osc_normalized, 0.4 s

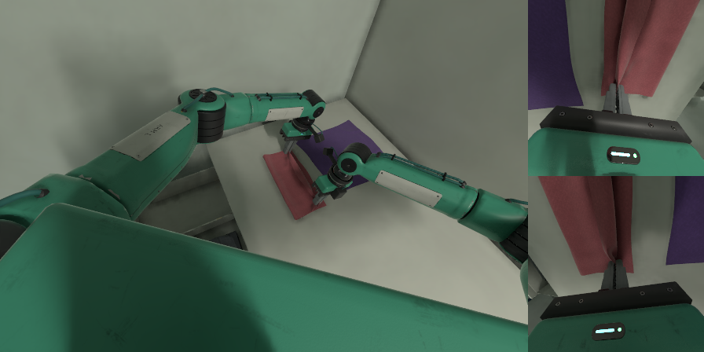R 483 -78 820, -19 25 -95, 59 -75 -31, 3. L 674 62 817, -19 25 -95, -58 75 32, 3. Base. Head 14 57. Camera 124 16 1480, 52 13 -84, 24 -97 0

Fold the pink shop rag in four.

[-0.007, 0.010, 0.071, -0.026, -0.018, 0.000, 0.65, -0.004, 0.011, 0.068, -0.022, -0.018, 0.012, 0.64, 0.000, 0.000, 0.000, 0.000, 0.000]
